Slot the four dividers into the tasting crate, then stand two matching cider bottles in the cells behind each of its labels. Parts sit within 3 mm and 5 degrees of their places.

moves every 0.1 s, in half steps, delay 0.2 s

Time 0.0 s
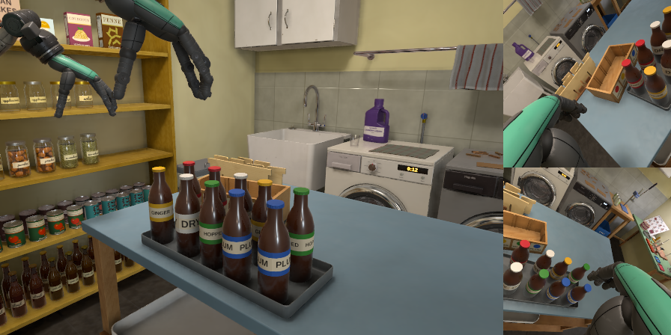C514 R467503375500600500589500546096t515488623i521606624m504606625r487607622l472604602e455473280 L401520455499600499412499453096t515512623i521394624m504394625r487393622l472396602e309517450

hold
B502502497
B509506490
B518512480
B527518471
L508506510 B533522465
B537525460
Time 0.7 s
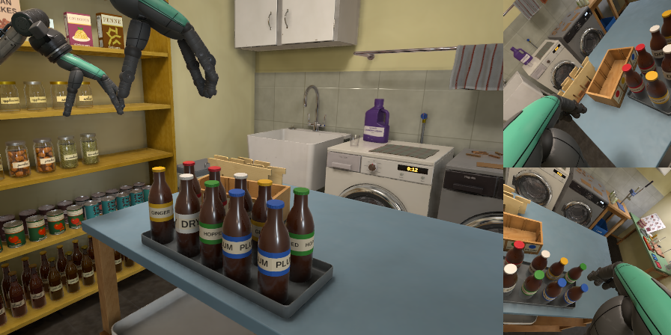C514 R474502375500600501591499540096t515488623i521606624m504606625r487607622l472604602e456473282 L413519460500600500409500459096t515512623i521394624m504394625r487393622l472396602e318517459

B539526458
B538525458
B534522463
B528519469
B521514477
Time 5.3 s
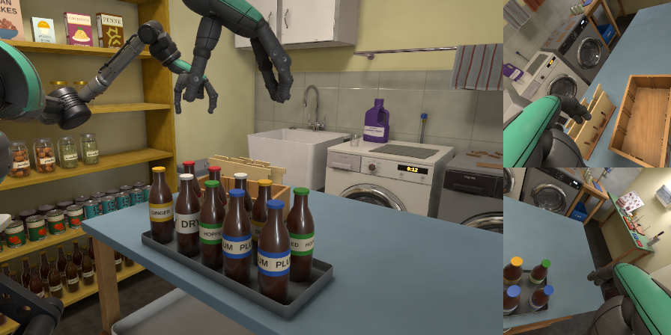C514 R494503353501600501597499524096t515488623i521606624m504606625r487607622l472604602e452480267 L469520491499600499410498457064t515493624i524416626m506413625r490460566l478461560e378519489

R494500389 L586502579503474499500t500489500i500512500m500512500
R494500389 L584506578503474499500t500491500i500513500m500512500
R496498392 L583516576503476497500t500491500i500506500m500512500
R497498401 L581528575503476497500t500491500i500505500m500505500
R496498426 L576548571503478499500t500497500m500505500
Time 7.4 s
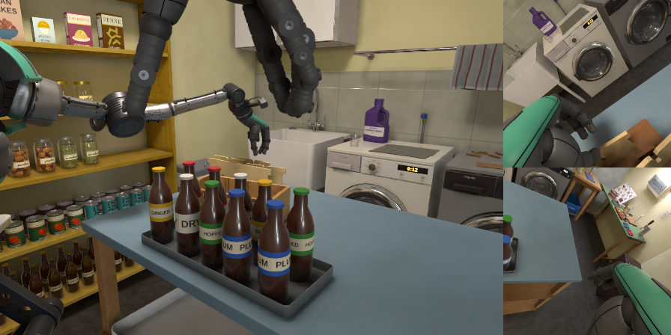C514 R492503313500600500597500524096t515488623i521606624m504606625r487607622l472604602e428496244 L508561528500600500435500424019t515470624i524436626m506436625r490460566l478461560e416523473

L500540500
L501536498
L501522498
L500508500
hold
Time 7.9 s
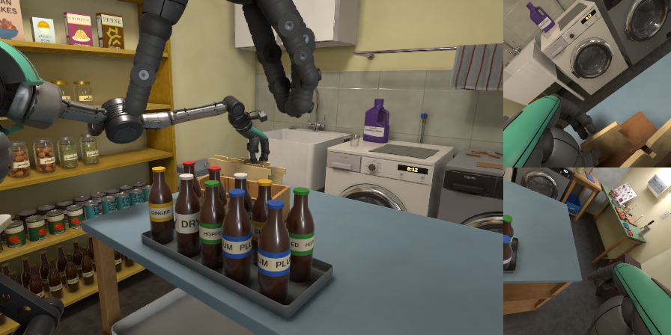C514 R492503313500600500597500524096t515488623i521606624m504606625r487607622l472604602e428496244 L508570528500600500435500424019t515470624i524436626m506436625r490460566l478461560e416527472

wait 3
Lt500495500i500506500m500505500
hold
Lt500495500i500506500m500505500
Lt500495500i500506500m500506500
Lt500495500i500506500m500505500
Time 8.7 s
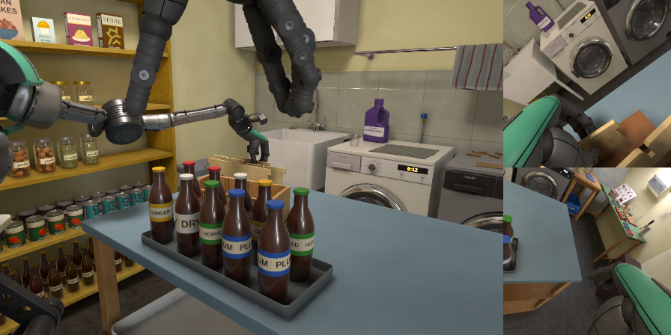C514 R492503313500600500597500524096t515488623i521606624m504606625r487607622l472604602e428496244 L508570528500600500435500424011t515467624i524441626m506441626r490460566l478461560e416527472

Lt500495500i500506500m500506500
Lt500499499i500503499m500501499
Lt500494498i499503498m500502498l501500499
Lt501489496i498504497m500504497r500500497l501500497
Lt501486495i498505498m500505497
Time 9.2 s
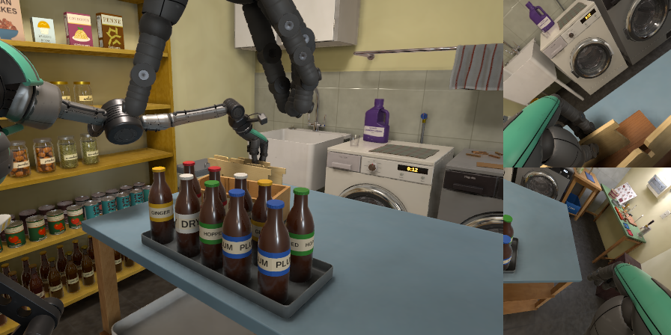C514 R492503313500600500597500524096t515488623i521606624m504606625r487607622l472604602e428496244 L508570528500600500435500424003t515464625i524447626m506445625r490460566l478461560e416527472

Lr500500497
Lt501489496i499506498m499506498r500500497l501499497
hold
Li499507497r500500497
Lr500499497l500500498
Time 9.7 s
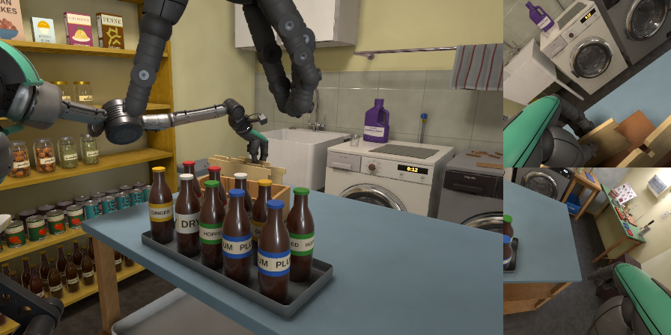C514 R492503313500600500597500524096t515488623i521606624m504606625r487607622l472604602e428496244 L508570528500600500435500424001t515462624i524446625m506446625r490460561l479460555e416527472

L498488499t502487496l500500498
L498470499m500505497r500499497l500500498
L500444500m500506497l500499498
L500416500r500499498
L498396499499500502500
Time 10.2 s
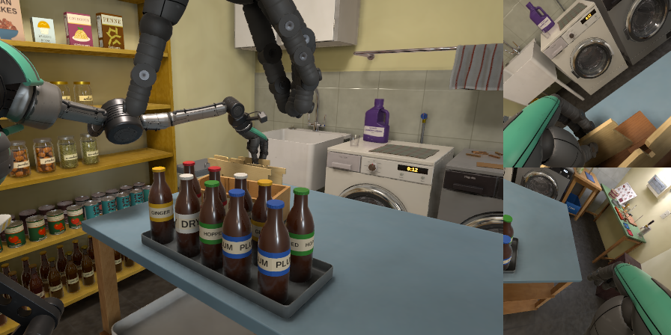C514 R492503313500600500597500524096t515488623i521606624m504606625r487607622l472604602e428496244 L508567528500600500435500424001t515462624i524446625m506446625r490459558l479460553e416525473

L498388499
L499406485500508500500r499499499l500499499
L496438458500522500500
L495468440502534501500
L494486431502538501500
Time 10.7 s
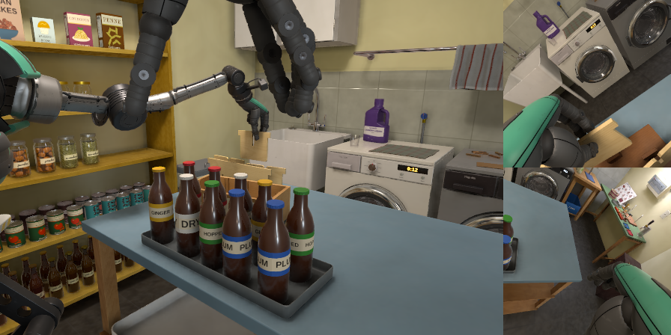C514 R492503313500600500597500524096t515488623i521606624m504606625r487607622l472604602e428496244 L508541524500600500430500429001t515462624i524446625m506446625r490458556l478458551e416518474

L494492431500538500500e467524515
L494496430500538500500
L494498430500538500500
L495498428498540499500
L496498430499540497500
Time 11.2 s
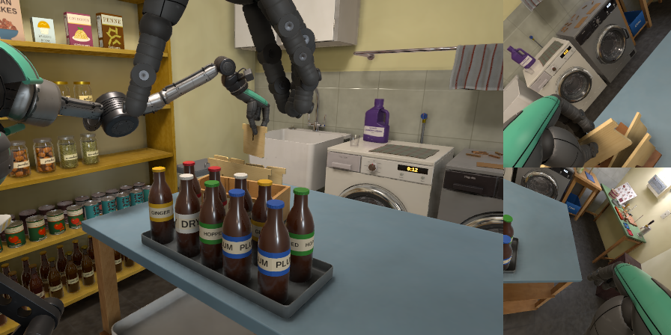C514 R492503313500600500597500524096t515488623i521606624m504606625r487607622l472604602e428496244 L507539508501600501412501453001t515462624i524446625m506446625r490458556l478458551e409524478

L496500430501538498500
L494502430500538500500
L494500430500538500500
L494500431500538500500
L494500431500538500500
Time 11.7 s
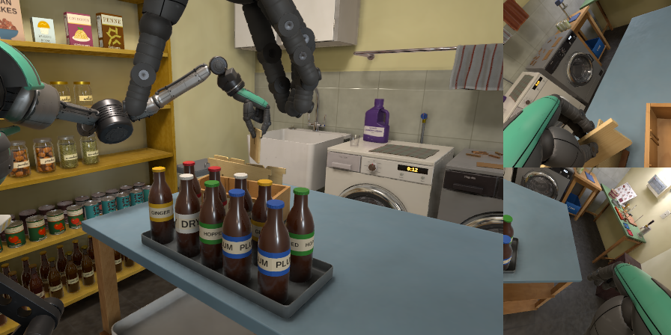C514 R492503313500600500597500524096t515488623i521606624m504606625r487607622l472604602e428496244 L505538488502600501401502489001t515462624i524446625m506446625r490458556l478458551e406528478

L495500432498538499500
L496500430498538499500
L496500430500538500500
L494500431500538500500
L494508436500536500500
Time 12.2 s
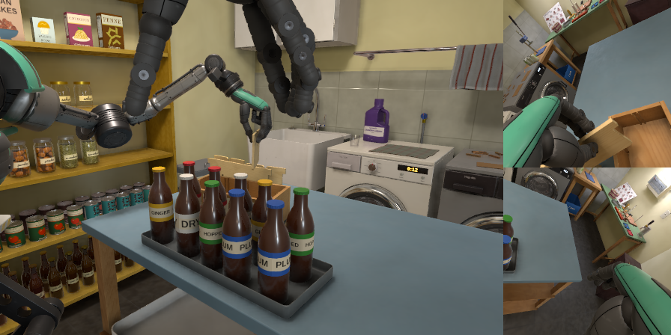C514 R492503313500600500597500524096t515488623i521606624m504606625r487607622l472604602e428496244 L504539470503600500403503524001t515462624i524446625m506446625r490458556l478458551e407531477

L496522443500530500500
L498532461500522500500
L498532482
L500524496
hold
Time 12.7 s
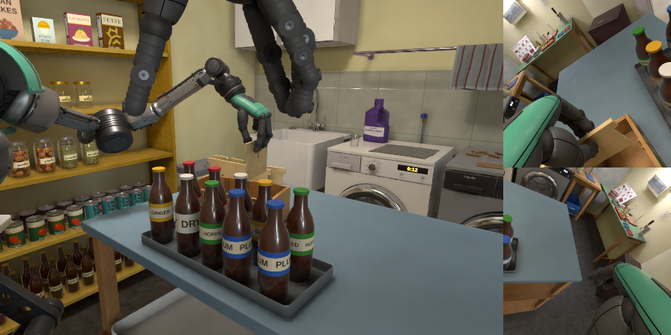C514 R492503313500600500597500524096t515488623i521606624m504606625r487607622l472604602e428496244 L503544458503600500411503545001t515462624i524446625m506446625r490458556l478458551e407534475

hold
hold
hold
L499500502
L499504502496500499500
L500508504492498499500
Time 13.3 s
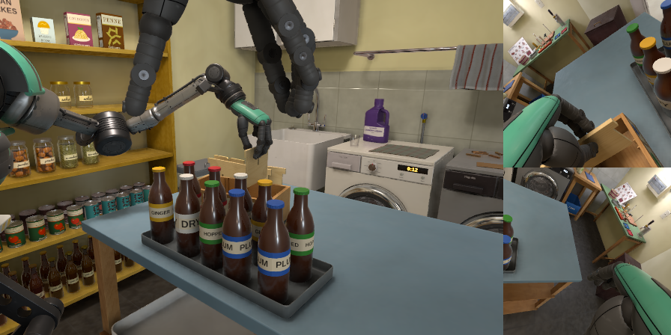C514 R492503313500600500597500524096t515488623i521606624m504606625r487607622l472604602e428496244 L503546458503600500411503545001t515462624i524446625m506446625r490458556l478458551e407535475

L500510504491498501500
L499510502493498502500
L500512500
L500512500
L500510500
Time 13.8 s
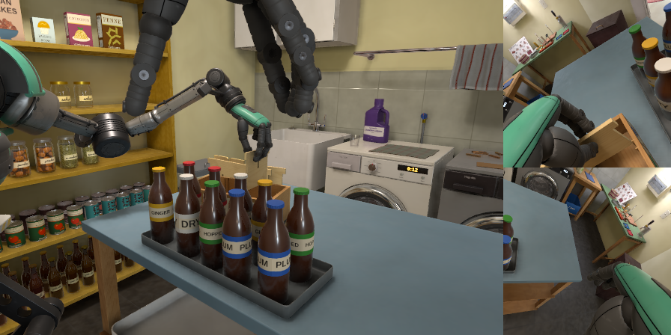C514 R492503313500600500597500524096t515488623i521606624m504606625r487607622l472604602e428496244 L503548459503600494410505544001t515462624i524446625m506446625r490458556l478458551e406536474

L500508500
L500508500
L499508502501500498500
L499508502503500499500
L498508499505500498500
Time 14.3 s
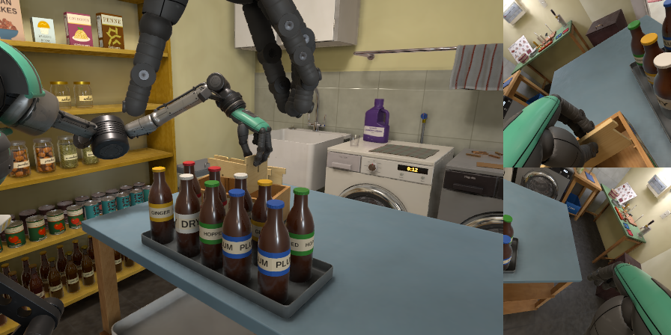C514 R492503313500600500597500524096t515488623i521606624m504606625r487607622l472604602e428496244 L503551459503600494410505544001t515462624i524446625m506446625r490458556l478458551e405538474

L498508495505500498500
L498508495505500498500
L498508495505500498500
L498508495505500498500
L497508497
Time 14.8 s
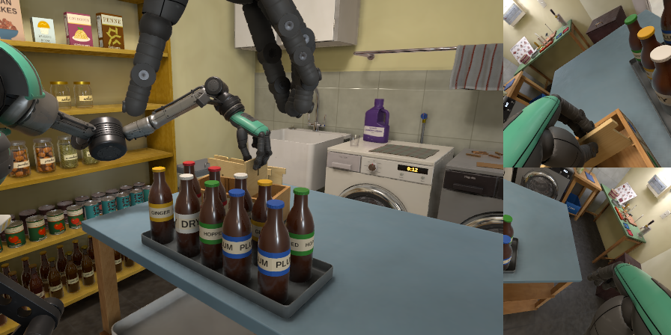C514 R492503313500600500597500524096t515488623i521606624m504606625r487607622l472604602e428496244 L503554458505600499410505544001t515462624i524446625m506446625r490458556l478458551e403539474

L497504497
L498500499501500498500
hold
hold
L500512500
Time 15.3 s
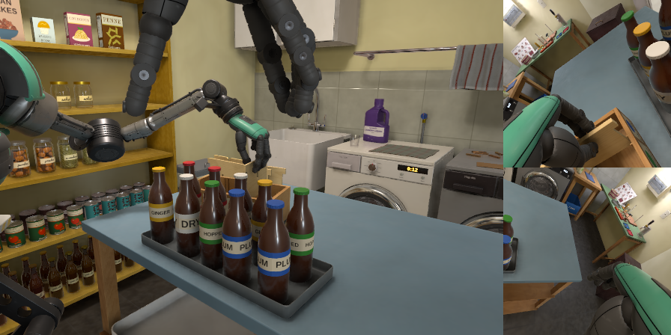C514 R492503313500600500597500524096t515488623i521606624m504606625r487607622l472604602e428496244 L502554458506600500410506544001t515462624i524446625m506446625r490458556l478458551e402539475

L500528500
L500546500
L500556500
L500552500
L500542500
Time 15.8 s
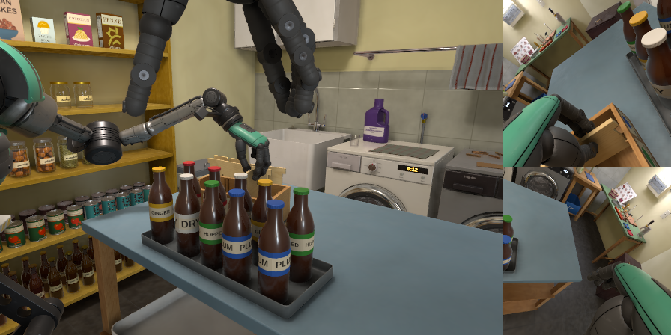C514 R492503313500600500597500524096t515488623i521606624m504606625r487607622l472604602e428496244 L503564458506600500410506544001t515462624i524446625m506446625r490458556l478458551e400542474

L498528499
L498518499
L499508502
hold
L500498500
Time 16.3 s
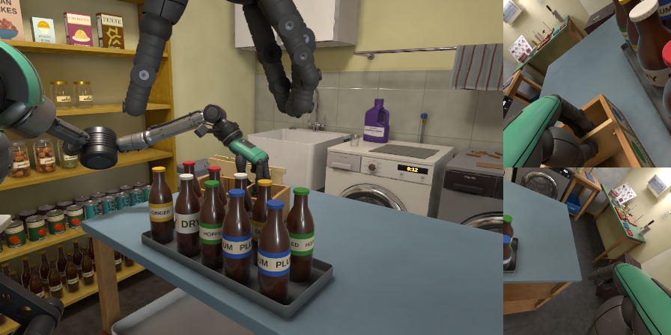C514 R492503313500600500597500524096t515488623i521606624m504606625r487607622l472604602e428496244 L502570458506600500410506544001t515462624i524446625m506446625r490458556l478458551e398545473

hold
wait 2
Lt501493498i499503499m500503498
Lt500499500i500501500m500501500
Lt500501500i500499500m500499500
Lt500502500i500498500m500498500
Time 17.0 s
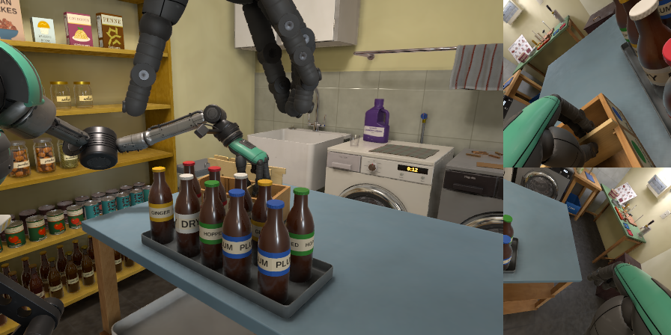C514 R492503313500600500597500524096t515488623i521606624m504606625r487607622l472604602e428496244 L502570458506600500410506544002t515463624i524446625m506445625r490458556l478458551e398545473

Lt500502500i500498500m500498500
Lt500502500i500497500m500497500
L500500500t500505500i500493500m500494500r500500503l500501503
Lt500504500r500501503
Lm500496500r500502507l501502506
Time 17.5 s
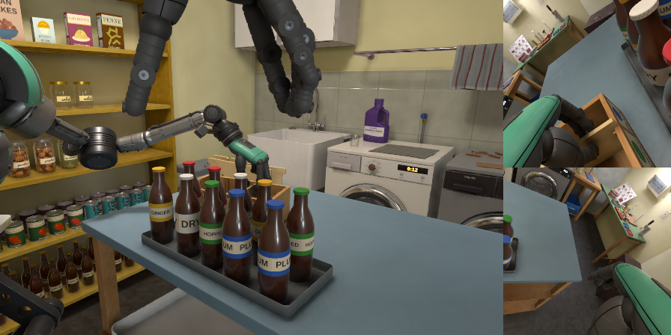C514 R492503313500600500597500524096t515488623i521606624m504606625r487607622l472604602e428496244 L502570458506600500410506544012t515467624i524440625m506440625r490458557l478459552e398545473

Ll501501504
Ll500500503
Lr500500502l500500502
L500494500r500500502
L500484500e500490506
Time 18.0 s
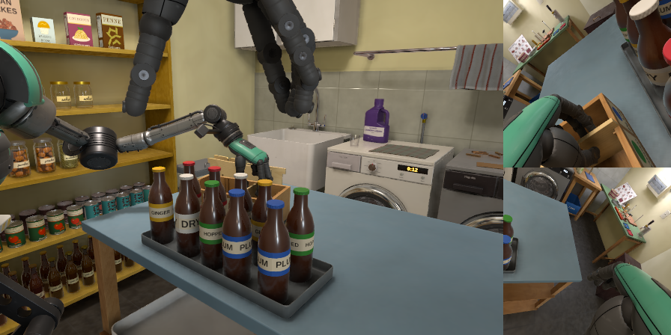C514 R492503313500600500597500524096t515488623i521606624m504606625r487607622l472604602e428496244 L502570458506600500410506544017t515469624i524437625m506438626r490460563l478460557e398545473

L498470499r500500502l501500501
L498458499l501500501
L498458499
L500464500l500501501
L500478500
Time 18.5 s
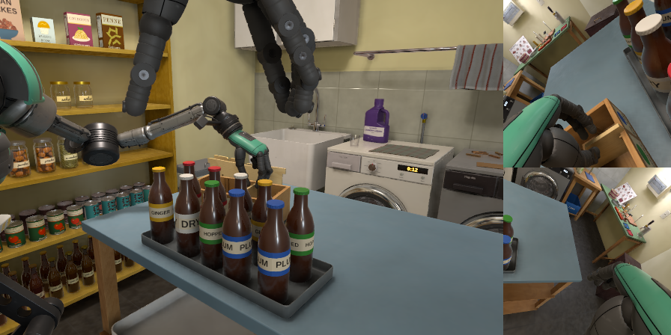C514 R492503313500600500597500524096t515488623i521606624m504606625r487607622l472604602e428496244 L502562458506600500410506544017t515469624i524437625m506437626r490460566l479460559e399541474

L500488500
hold
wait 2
L497494514500494500500t500501500i500499500m500499500
L493488531500486500500
L486488555500474500500
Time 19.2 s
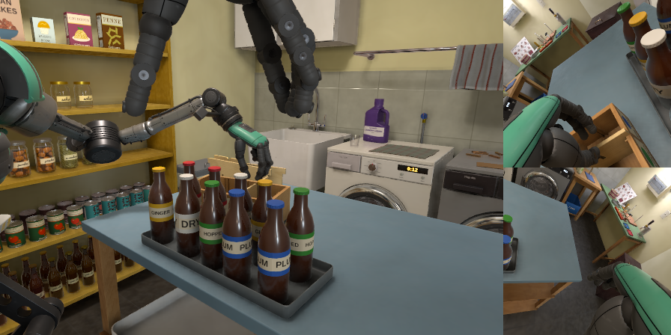C514 R492503313500600500597500524096t515488623i521606624m504606625r487607622l472604602e428496244 L502560458506600500410506544017t515469624i524437625m506437626r490460566l478461560e400540475

L482492572497466501500
L481492580497462501500
L480494582499462502500
L480496582499460502500
L479498584499460502500
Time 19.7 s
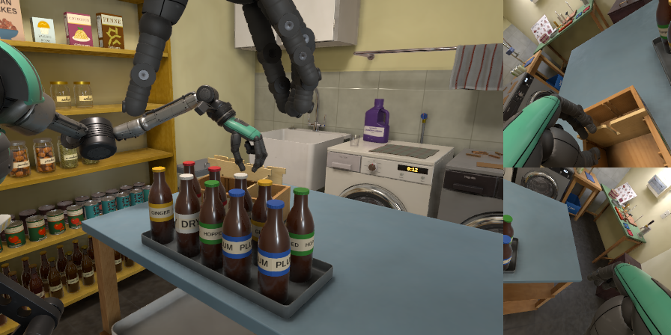C514 R492503313500600500597500524096t515488623i521606624m504606625r487607622l472604602e428496244 L498557474506600500402505518019t515470625i524436626m506437626r490460566l478461560e393538479

L479498584499460502500
L479498584499462502500
L480500582499462502500
L480500582499460502500
L480498582499460502500
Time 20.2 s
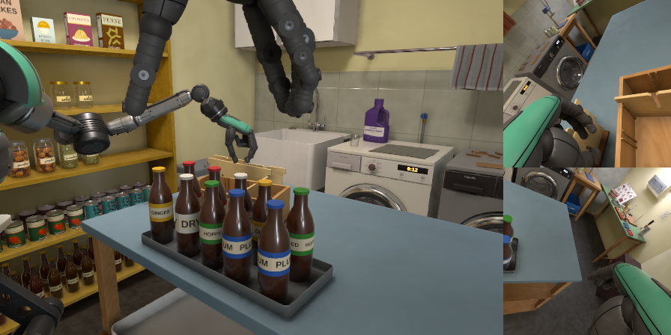C514 R492503313500600500597500524096t515488623i521606624m504606625r487607622l472604602e428496244 L493557498503600501402503479019t515470625i524436626m506437626r490460566l478461560e388535482

L480498582499462502500
L480500582499462502500
L480500582499460502500
L479500584499460502500
L480500582499462502500
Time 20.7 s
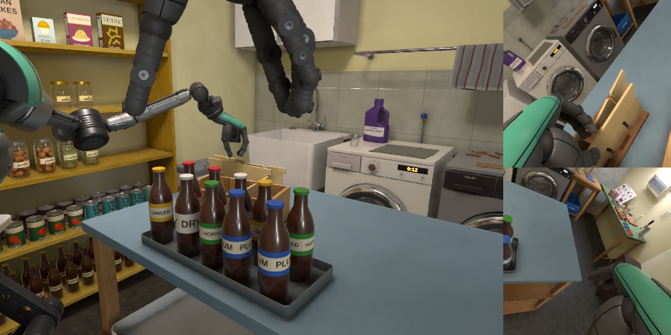C514 R492503313500600500597500524096t515488623i521606624m504606625r487607622l472604602e428496244 L487557520501600500416501446019t515470625i524436626m506437626r490460566l478461560e388533483

L481500578499464502500
L482502570500466500500
L488510549500476500500
L495518526502486501500
L498516510
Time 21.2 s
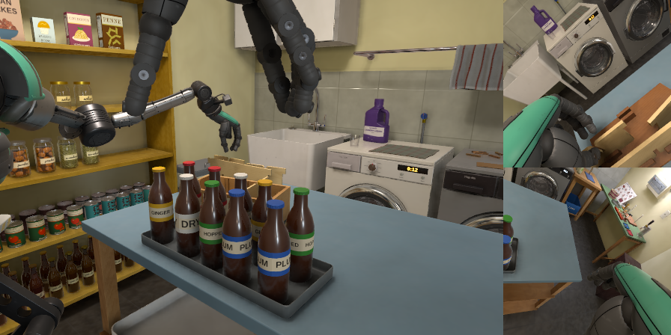C514 R492503313500600500597500524096t515488623i521606624m504606625r487607622l472604602e428496244 L483558539501600499435500424019t515470625i524436626m506437626r490460566l478461560e393530483

hold
hold
hold
L500510500
L501524498
L501534498
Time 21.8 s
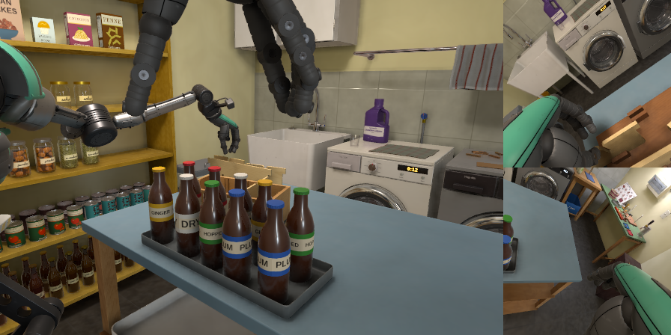C514 R492503313500600500597500524096t515488623i521606624m504606625r487607622l472604602e428496244 L482560540500600500437500422019t515470625i524436626m506437626r490460566l478461560e393531483

L502536501
L500536500
L500532500
L500518500
hold
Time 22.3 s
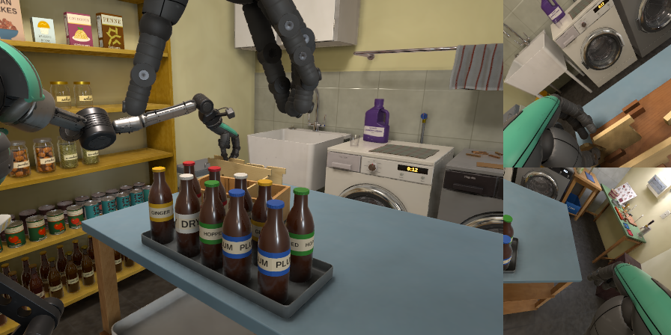C514 R492503313500600500597500524096t515488623i521606624m504606625r487607622l472604602e428496244 L483569540500600500437500422019t515470625i524436626m506437626r490460566l478461560e392534482

hold
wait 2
Lt500497500i500503500m500503500
Lt500494500i500506500m500506500
hold
Lt500495500i500506500m500506500
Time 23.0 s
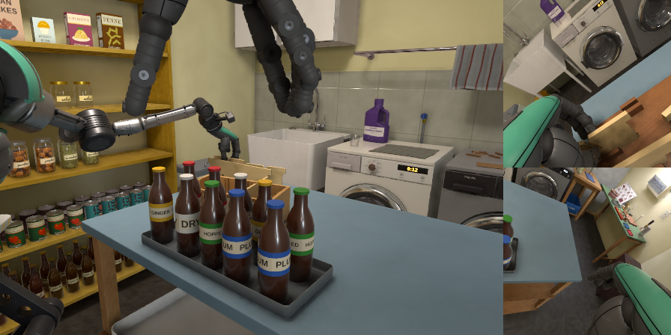C514 R492503313500600500597500524096t515488623i521606624m504606625r487607622l472604602e428496244 L483570540500600500437500422011t515466625i524440626m506440626r490460566l478461560e392534482

Lt500495500i500506500m500506500
Lt500495500i500506500m500506500
Lt500495500i499506500m500505500
Lt500495498i499502499m500502498
Lt501490496i498504498m500504497r500499498l501499498
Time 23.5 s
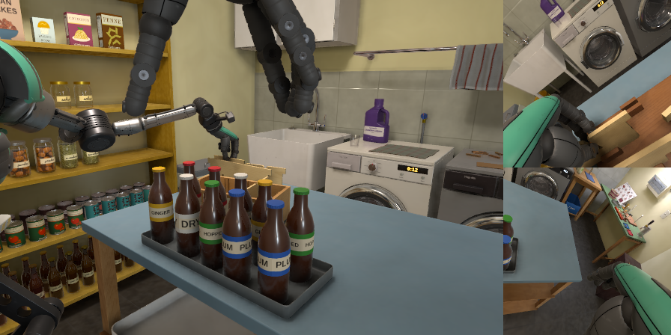C514 R492503313500600500597500524096t515488623i521606624m504606625r487607622l472604602e428496244 L483570540500600500437500422002t515463625i525446626m506446627r490460566l478461560e392534482

Lt502486494i498505496m499505496r500500497
Li499503497l501499497
Lr500500497
Lt502488496i499506497r500500497l501500498
Lt501489497l500500498
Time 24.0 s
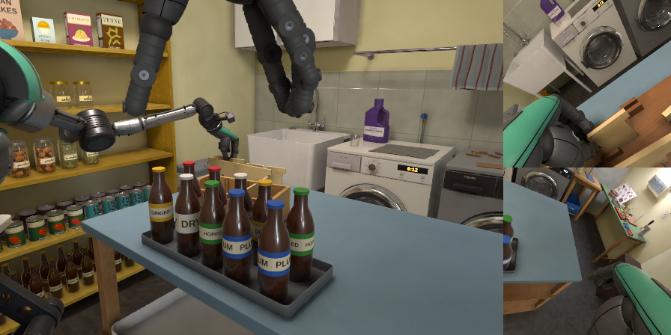C514 R492503313500600500597500524096t515488623i521606624m504606625r487607622l472604602e428496244 L483570540500600500437500422000t515461624i524445625m506446625r490460563l479460557e392534482

Lr500500497l500500498
L500496500
L500480500t501490496m500505498r500499497l500499498
L500458500t501491496i499506498r500499497l500499498
L497430501t501491497l500499498
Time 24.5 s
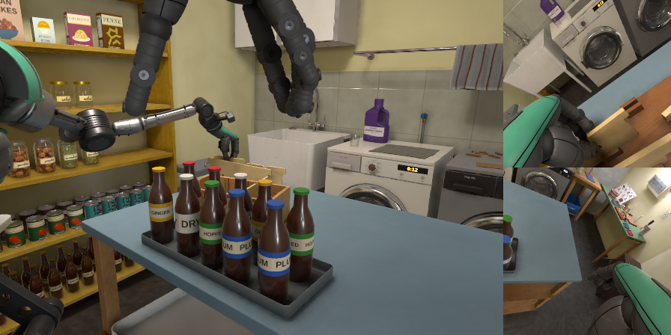C514 R492503313500600500597500524096t515488623i521606624m504606625r487607622l472604602e428496244 L483568540500600500437500422000t515461624i524445625m506446625r490459559l478460553e393534482

L498406499r500499498l500499498
L499394491500504500500t501491497m500504498r500499499e511462511
L501398479500510500500i498505498e509464510
L504422461500522500500r500498499e499478508
L506450445500532500500
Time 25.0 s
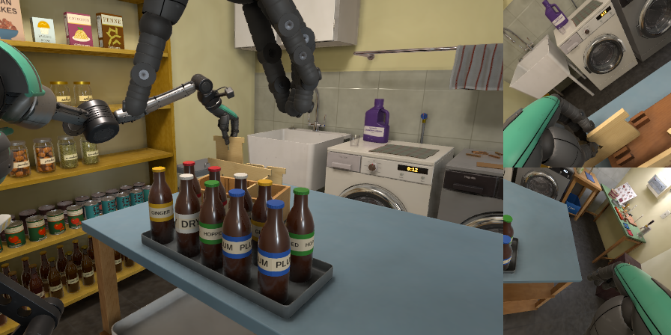C514 R492503313500600500597500524096t515488623i521606624m504606625r487607622l472604602e428495244 L483546538500600500435501424001t515462624i524446625m506446625r490458556l478458551e395526484

L507474434500538500500
L508488433498538499500
L506496432498538499500
L506498432498538499500
L508498433501538498500
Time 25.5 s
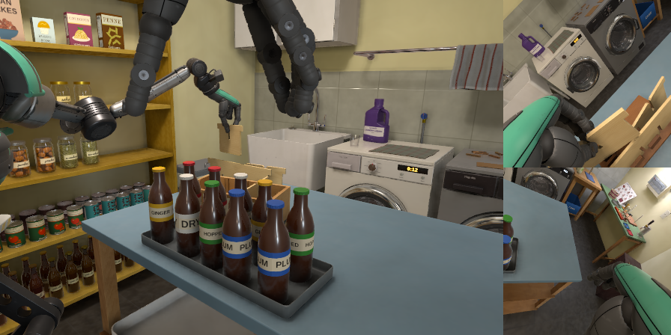C514 R492503313500600500597500524096t515488623i521606624m504606625r487607622l472604602e428496244 L485539520501600500413501451001t515462624i523446625m506446625r490457556l478458551e391527485

L508498433501538498500
L508500433500538500500
L508500433498538499500
L508500433498538499500
L507498434498538499500
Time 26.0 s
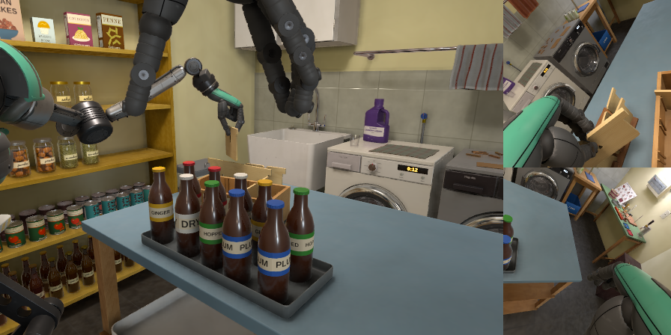C514 R492503313500600500597500524096t515488623i521606624m504606625r487607622l472604602e428496244 L487539502502600500401502484001t515462624i523446625m506446625r490457556l478458551e389529484

L507498434500538500500
L508500433501538498500
L508500433501536498500
L507500434498536499500
L508498433498538499500
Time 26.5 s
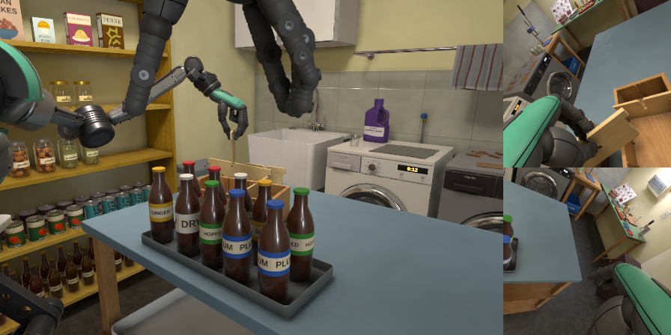C514 R492503313500600500597500524096t515488623i521606624m504606625r487607622l472604602e428496244 L489539487503600500401503514001t515462624i523446625m506446625r490457556l478458551e392532483

L507502434500538500500
L507516441500532500500
L507528453500526500500
L502532471498516499500
L499528491
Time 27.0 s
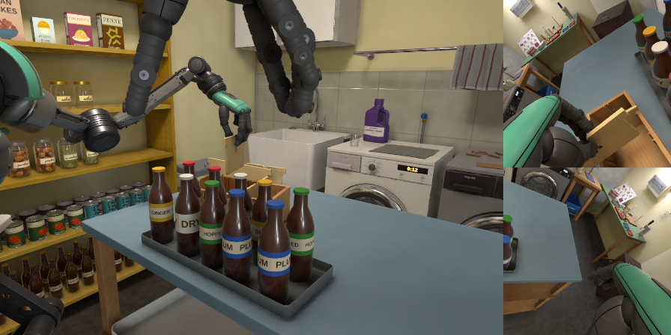C514 R492503313500600500597500524096t515488623i521606624m504606625r487607622l472604602e428496244 L491542471503600499410503543001t515462624i523446625m506446625r490457556l478458551e396535480

L498516499
L499506502500500500500
L500500500
hold
hold
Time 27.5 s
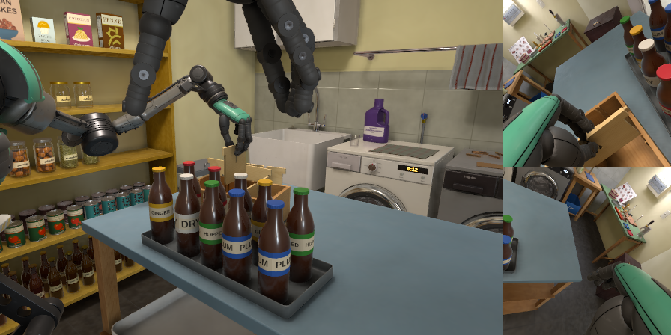C514 R492503313500600500597500524096t515488623i521606624m504606625r487607622l472604602e428496244 L491546470503600498411503546001t515462624i523446625m506446625r490457556l478458551e395536479

L501504503499502502500
L503508503499504504500
L503510503499506504500
L503510503499506504500
L503510503t500491497i500504498
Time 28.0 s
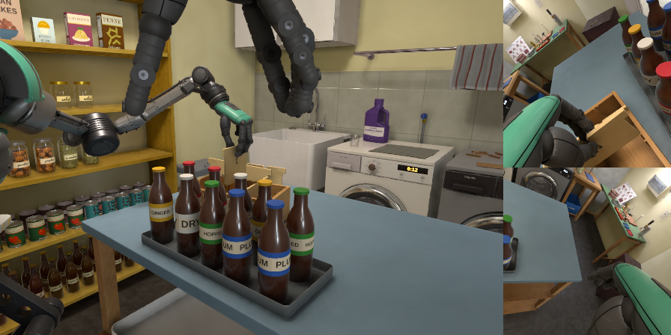C514 R492503313500600500597500524096t515488623i521606624m504606625r487607622l472604602e428496244 L491548470500600497413502548001t515462624i523446625m506446625r490457556l478458551e397536479

L501510503499502502500
L499510502
L500510500
L500510500
L500510500
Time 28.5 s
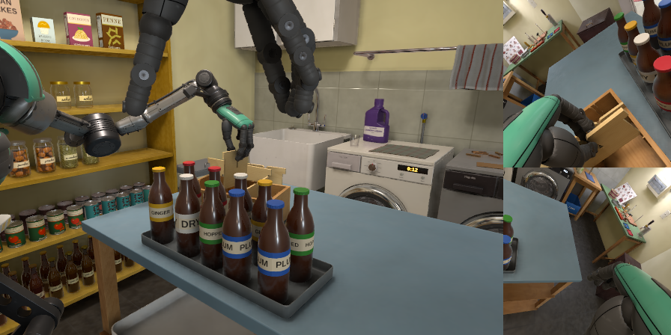C514 R492503313500600500597500524096t515488623i521606624m504606625r487607622l472604602e428496244 L491550471499600496413501550001t515461624i524445625m506446625r490457556l478458551e397537478

L499508502
L499506502503500499500
L498506499505500498500
L498508495506500496500
L498508495506500496500
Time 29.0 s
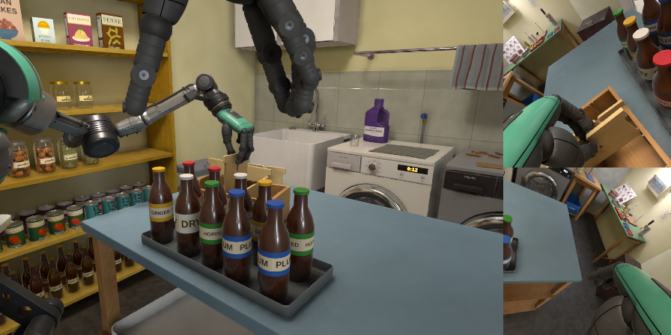C514 R492503313500600500597500524096t515488623i521606624m504606625r487607622l472604602e428496244 L491553471500600498413501550001t515461624i524445625m506446625r490457556l478458551e396537478

L498508495505500498500
L498508495
L498504495503500499500
hold
hold
